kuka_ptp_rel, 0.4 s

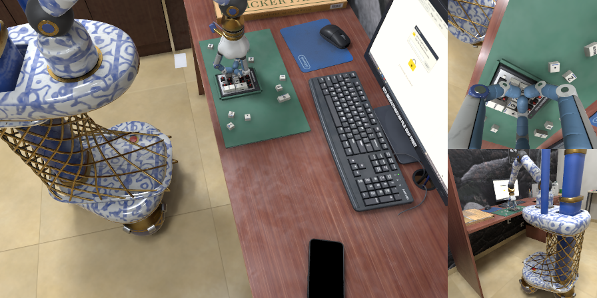R joints -5 40 -6 104 6 37 -13, 522 0 789, -1 0 -100, 99 14 -1, 7, tips 0 -11 132, 10 6 132, -10 6 133. Torso joints 484. Base. Camera 484 -822 1672, -1 52 -85, 100 -5 -4

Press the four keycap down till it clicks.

PTP_REL {A1 0.16, A2 1.21, A3 0.17, A4 -0.27, A5 0.11, A6 -0.89, A7 -0.10}
GRIP(0.0)
SET_thumb({thumb_x 0.0, thumb_y 5.3, thumb_z 0.0})
SET_index({index_x -4.3, index_y -2.2, index_z 0.2})
SET_middle({middle_x 3.8, middle_y -2.6, middle_z -0.5})
